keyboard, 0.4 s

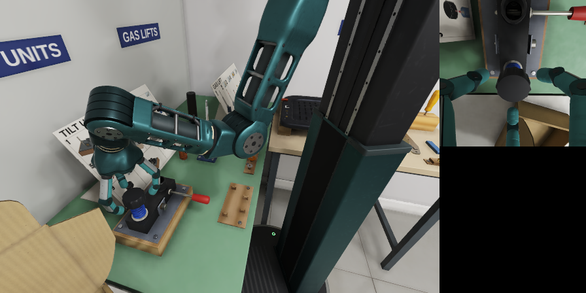R -214 361 331, 0 100 0, 70 0 -71, 74, tips 0 -45 153, 39 23 152, -39 22 153. Base. Camera 529, -1 57 82, 100 1 0

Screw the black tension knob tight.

> d15 r40 w4 k3 j10
